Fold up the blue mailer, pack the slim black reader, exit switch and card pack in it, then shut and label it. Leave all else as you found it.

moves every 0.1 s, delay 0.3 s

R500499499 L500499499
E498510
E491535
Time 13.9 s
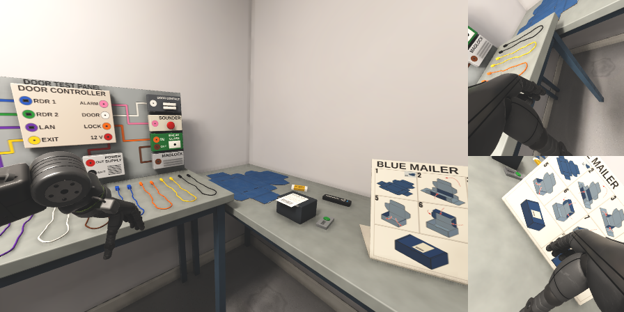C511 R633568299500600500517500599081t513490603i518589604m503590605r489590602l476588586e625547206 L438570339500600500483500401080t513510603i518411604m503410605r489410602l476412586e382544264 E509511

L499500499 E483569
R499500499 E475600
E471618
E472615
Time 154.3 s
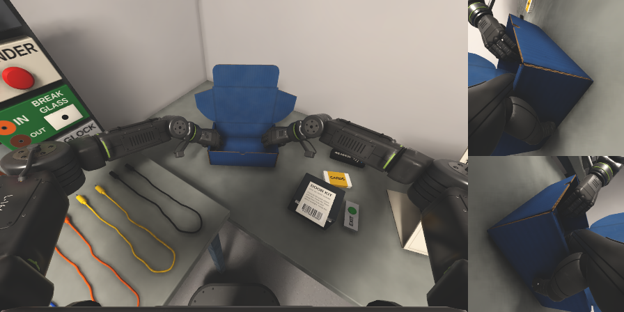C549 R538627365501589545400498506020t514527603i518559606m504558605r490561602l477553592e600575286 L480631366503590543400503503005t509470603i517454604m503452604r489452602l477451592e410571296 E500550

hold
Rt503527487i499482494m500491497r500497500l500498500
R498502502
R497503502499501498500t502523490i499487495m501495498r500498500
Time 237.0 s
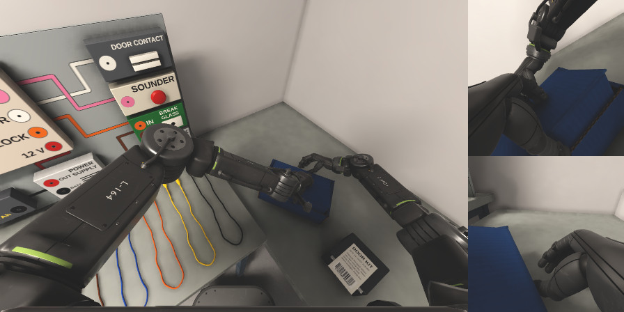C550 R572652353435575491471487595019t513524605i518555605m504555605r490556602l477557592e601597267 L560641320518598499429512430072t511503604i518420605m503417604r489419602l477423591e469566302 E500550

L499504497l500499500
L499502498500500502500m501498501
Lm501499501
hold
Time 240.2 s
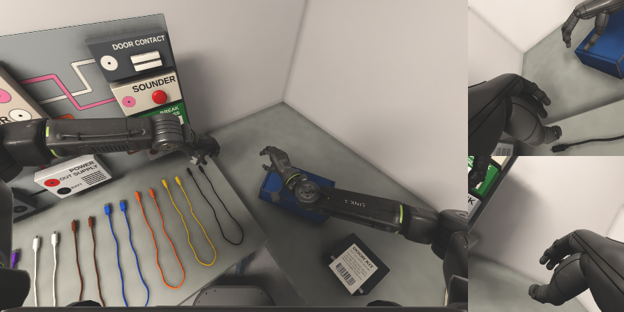C550 R524627344464568564488428569031t513517604i518561605m504561605r490562602l477563592e607591267 L480614337500600500437500423024t513478605i517434606m504448606r490450602l477443592e398553289 E500550

R477511460489518490500e463540491 Lt500495500i500507500m500506500r500504500l500505500
R480512458486517489500e460548475 Lt500495500i500507500m500505500r500504500l500505500
R482512460486516490500e452558453 Lt500495500i500507500r500503500l500505500
R489509470490512492500e460548454 Lt500495500i500507500r500502500l500505500
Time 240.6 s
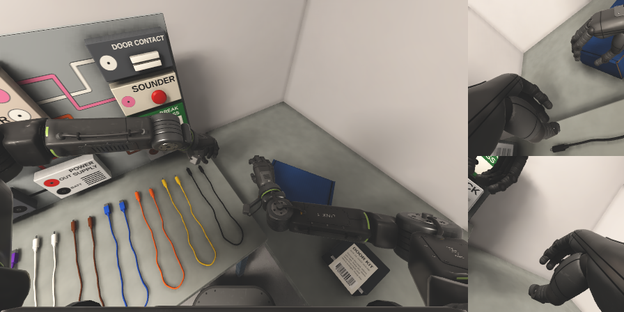C550 R515630334485573567497432573031t513517604i518561605m504561605r490562602l477563592e595602269 L480613337500600500437500423010t513472605i517442606m504455606r490455602l477449592e398553289 E500550

Re474530466 Lt500495499i500507499l500504500
R500502493498503498500 Lt500495499i500508499m500500499
Lt500497500i500507500
Li500505500
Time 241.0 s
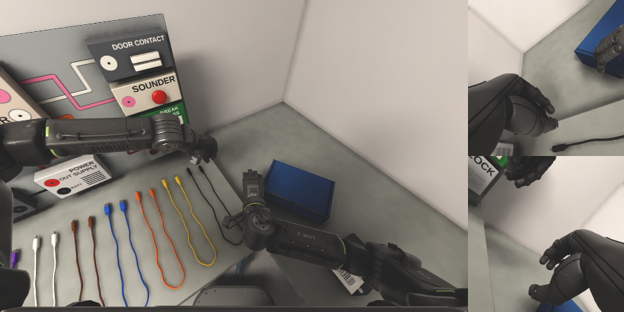C550 R511633324501582558502442582031t513517604i518561605m504561605r490562602l477563592e583617257 L480614337500600500437500423000t513466605i517450606m504458606r490458602l477455592e398553289 E500550

Lt500497499i500502499m500501500
Lt500493497i500504498m500502499
Lt500495499i500502499
R501499499 L501499499i500501499
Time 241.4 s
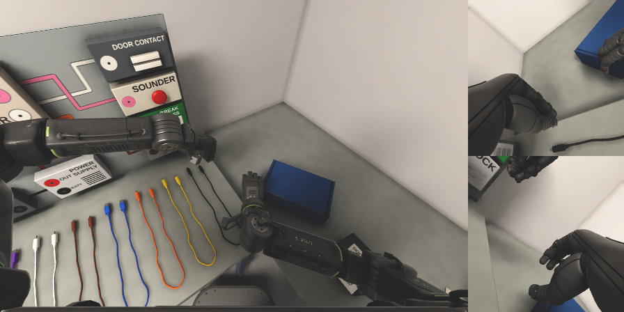C550 R511634323502582557502443582031t513517604i518561605m504561605r490562602l477563592e582618255 L480614337500600500437500423000t513465605i517457606m504458605r490458602l477456592e398553289 E500550

Lt501495499m500501500
Lt501496499i500499500
R501500499 L501500499
Lm500501500
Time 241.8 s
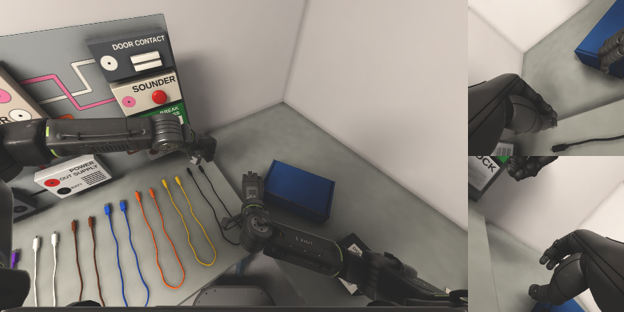C550 R511634323502582557502443582031t513517604i518561605m504561605r490562602l477563592e582618255 L480614337500600500437500423000t512465605i517458605m504458605r490458602l477456592e398553289 E500550

hold
Lt500497499
Lm500500499
B500500498
B499503488
B498507473
Lt501496499m500501500 B498509462
B498508465
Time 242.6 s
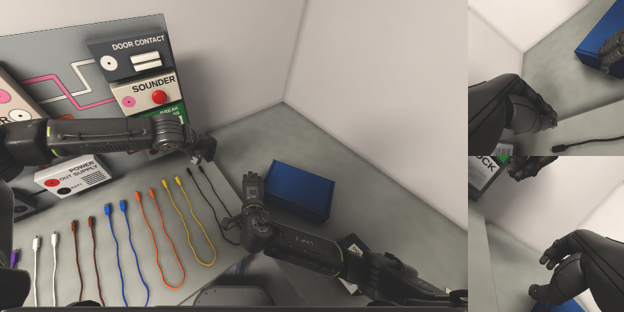C550 R511634323502582557502443582031t513517604i518561605m504561605r490562602l477563592e582618255 L480614337500600500437500423000t512466605i517458605m504458605r490458602l477456592e398553289 E500550

B499505479
Lt500497499 B499502490
B498502488
B496504477
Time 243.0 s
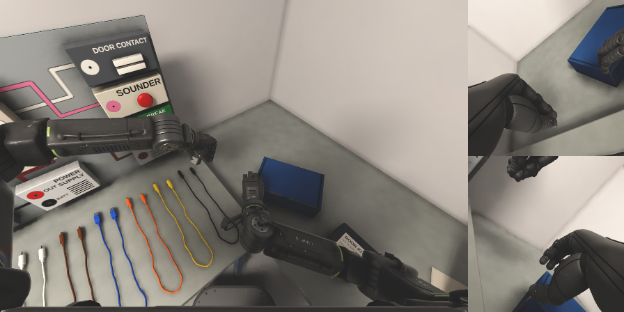C550 R511634323502582557502443582031t513517604i518561605m504561605r490562602l477563592e583618255 L480614337500600500437500423000t512465605i517458605m503458605r490458602l477456592e398553289 E500550

B494507465
B492509455
Lt501496499 B490511446
B489512438
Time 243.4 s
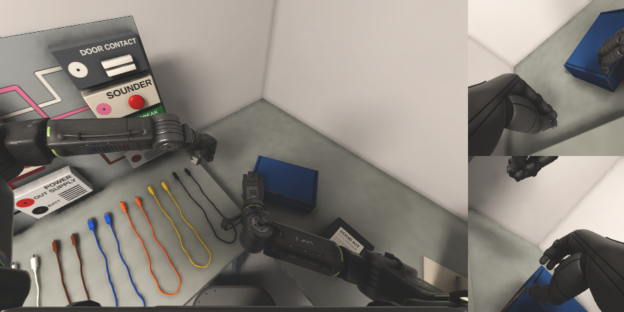C550 R511634323502582557502443582031t513517604i518561605m504561605r490562602l477563592e582618253 L480614337500600500437500423000t512466605i517458605m503458605r490458602l477456592e399553290 E500550

B488513431
B488515425
B487516420
B486516417
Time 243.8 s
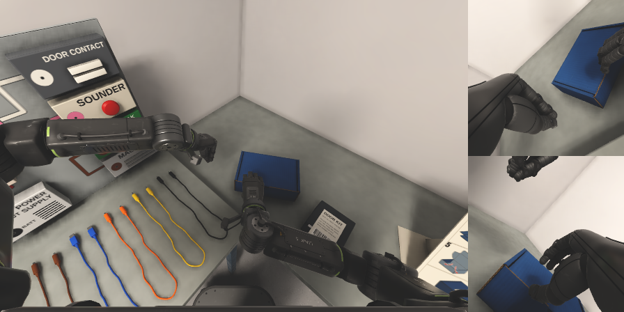C550 R511634323502582557502443582031t513517604i518561605m504561605r490562602l477563592e583618252 L480614337500600500437500423000t512466605i517458605m503458605r490458602l477456592e400553291 E500550

B486516416
B486517417
B487516419
B487515422
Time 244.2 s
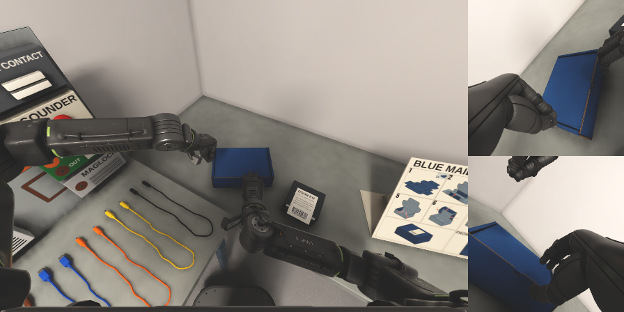C550 R511634323502582557502443582031t513517604i518561605m504561605r490562602l477563592e583618252 L480614337500600500437500423000t512465605i517457606m503458605r490458602l477456592e400553291 E500550

B488514427
B489514433
B490512441
B491510449
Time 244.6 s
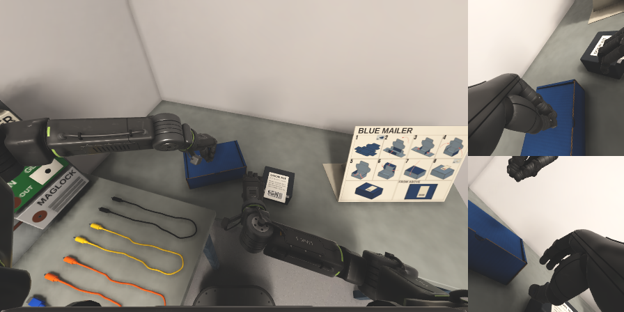C550 R511634323502582557502443582031t513517604i518561605m504561605r490562602l477563592e583618252 L480614337500600500437500423000t512465605i517457606m503458605r490458602l477456592e400553291 E500550

B493508459
B495506469
B496503480
B498501491
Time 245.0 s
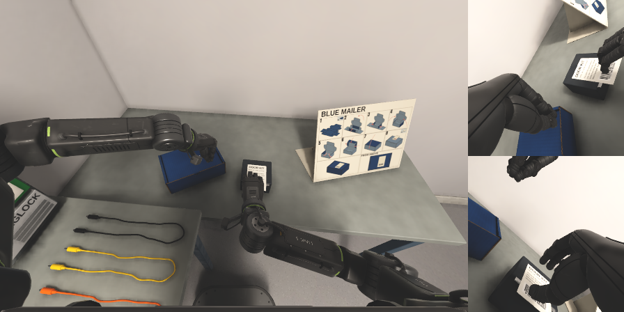C550 R511634323502582557502443582031t513517604i518561605m504561605r490562602l477563592e583618254 L480614337500600500437500423000t512465605i517457606m503458605r490458602l477456592e399553290 E500550

hold
hold
hold
hold
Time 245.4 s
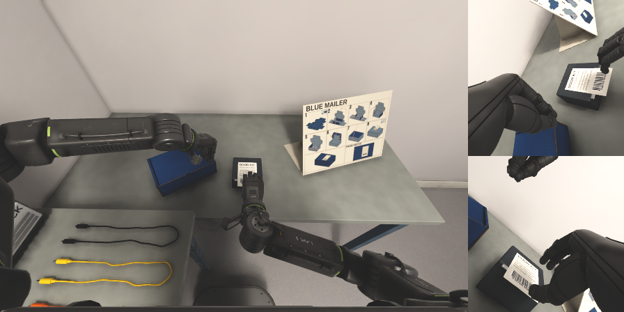C550 R511634323502582557502443582031t513517604i518561605m504561605r490562602l477563592e582618255 L480614337500600500437500423000t512465605i517457606m503458605r490458602l477456592e398553289 E500550

Li500501500
hold
hold
Lt501496499i500502499
hold
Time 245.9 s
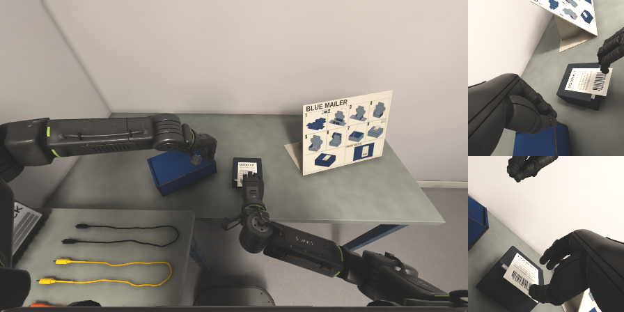C550 R511634323502582557502443582031t513517604i518561605m504561605r490562602l477563592e582618255 L480614337500600500437500423000t512465605i518456606m503458605r490458602l477456592e398553289 E500550

hold
Lt500496499
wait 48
R502511499506501500500e499505489
R503523500512501500500e497509478
R504532501518501500500e493512470
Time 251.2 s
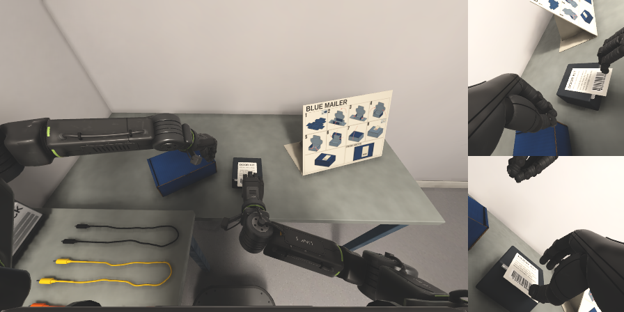C550 R511634323502582557502443582031t513517604i518561605m504561605r490562602l477563592e582618255 L480614337500600500437500423000t512464605i518456606m503458606r490458602l477456592e398553289 E500550

R504533502520500499500e490512472
R503529507520500499500
R502523512519500499500
R501515512
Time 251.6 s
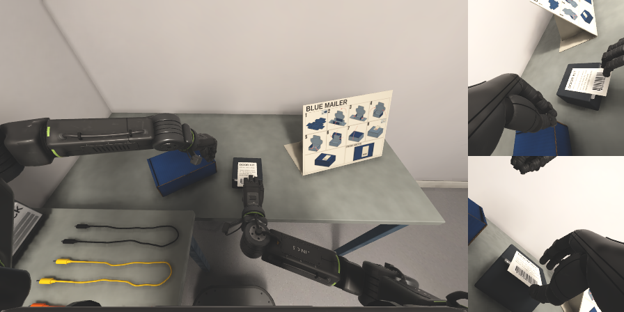C550 R512641325503572569503431572031t513517604i518561605m504561605r490562602l477563592e581621248 L480614337500600500437500423000t512464605i518456606m503458606r490458602l477456592e398553289 E500550

R500507507508499500500
R500502502
hold
R501499499500500500500
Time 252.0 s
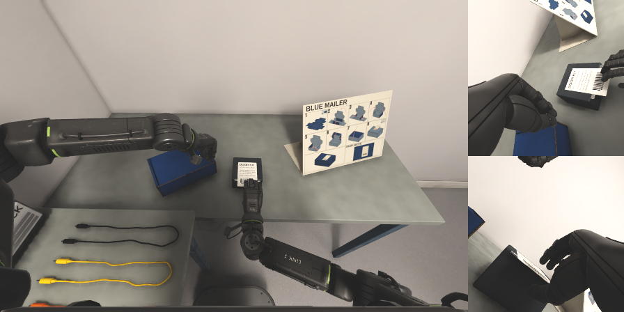C550 R513647328504560580503420560031t513517604i518561605m504561605r490562602l477563592e577623246 L480614337500600500437500423000t512464605i518456606m503458606r490458602l477456592e398553289 E500550

hold
hold
hold
R500500499
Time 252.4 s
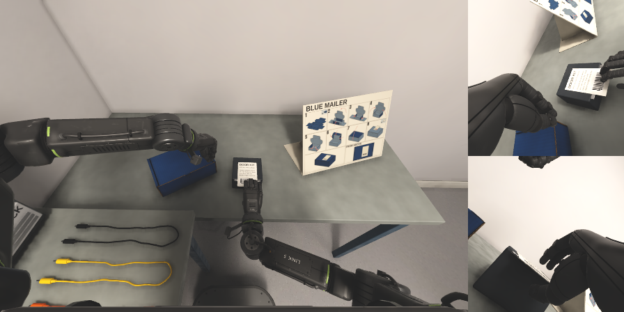C550 R513647329503559581502419559031t513517604i518561605m504561605r490562602l477563592e577622247 L480614337500600500437500423000t512464605i518456606m503458606r490458602l477456592e398553289 E500550

hold
R500500501t500504500i500495500m500495500r500495500l500495500
R501499507502500500500
R501499511t500504500i500495500m500495500r500495500
R501499511503500500500t499504500i500495500m500495500r500495500l500495500
R500500507503500500500t499504500i500495500m500495500r500495500l500495500
Rt500504500i500495500m500495500r500495500
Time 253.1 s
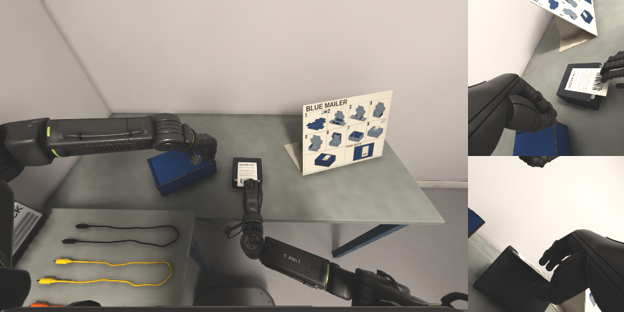C550 R513647330503558581502419558024t513521604i518557605m504557605r490557602l477559592e577622248 L480614337500600500437500423000t512464605i518456606m503458606r490458602l477456592e398553289 E500550

Rt500504500i500495500m500495500r500494500l500495500
Rt500504500i500495500m500495500r500494500l500495500
Rt500504500i500495500m500495500r500494500l500495500
Rt500504500i500494500m500495500r500494500l500495500
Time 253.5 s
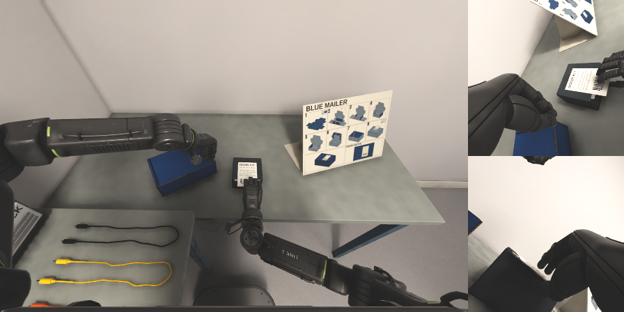C550 R513647332503556583502417556014t513525604i518551605m504552605r490552602l477554592e576622249 L480614337500600500437500423000t512464605i518456606m503458606r490458602l477456592e398553289 E500550

Rt500504500i500494500m500495500r500495500l500495500
Rt500504500i500497500m500495500l500495500
R501500500t500505500i499500499m500500499
Rt500503499i499497499m500498499r500497499l500496500
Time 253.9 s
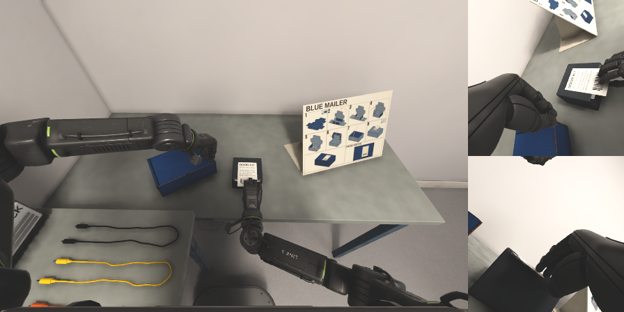C550 R513647332503556583502417556004t513529604i518546606m504546606r489544603l477548592e576622249 L480614337500600500437500423000t512464605i518456606m503458606r490458602l477456592e398553289 E500550

Rt501507498i499494498m500496498r500495499l500495500
Rt501509496i500492497r500498499
Rt501510497i500493498r501498499
Ri500495498r501497499
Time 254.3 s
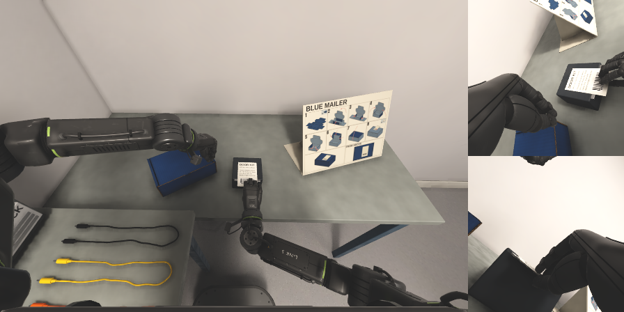C550 R513647332503556583502417556003t513530605i518545606m504545606r489543603l477543592e576622249 L480614337500600500437500423000t512464605i518456606m503458606r490458602l477456592e398553290 E500550

Rt501510497i499494498r501498499
Rt501511496m500496498
Rt501512496r500498499
hold
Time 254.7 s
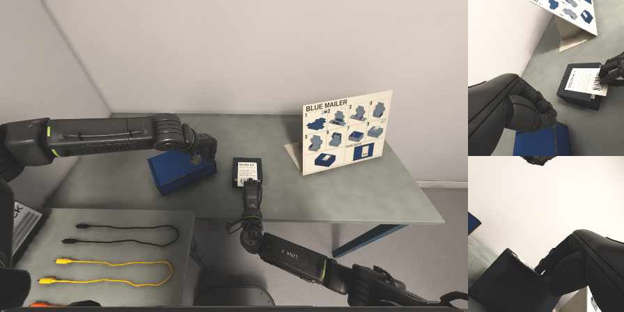C550 R513647333503555583502417555001t513530605i518542606m503544606r489542603l477540592e576622249 L480614337500600500437500423000t512464605i518456606m503458606r490458602l477456592e398553290 E500550

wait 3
R501497496 L479505504
R501492493 L457511510
R500484486 L438516514
R499475478e506503480 L431517515500501500500
R499464466t499508497i499494498r501497499e509502475 L429517514
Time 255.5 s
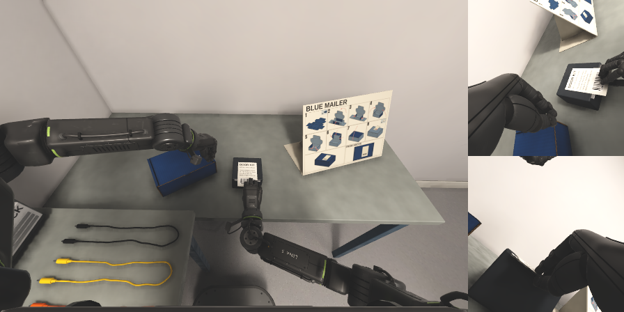C550 R513646332503555583502417555000t513531604i518542606m503544606r489542602l477540592e576622249 L478614338500600500436500423000t512464605i518456606m503458606r490458602l477456592e395553287 E500550

R500454462e512500479 L430517514
R500449460e513498483 L429518516
R498448461e509498486 L429519518
R493452470500498500500e502500492 L429519517
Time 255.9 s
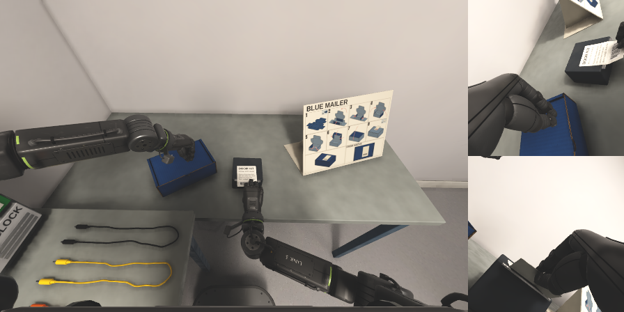C550 R513639325503556583502417556000t513533604i517541605m503543605r490539602l477540592e580623242 L456620343500600500436500423000t512464605i518456606m503458606r490458602l477456592e387555277 E500550

R485456483500496500500 L429518516501501501500
R473465504501493500500 L429517515
R462473522501490500500 L433516515
R455479535501488500500 L452512511
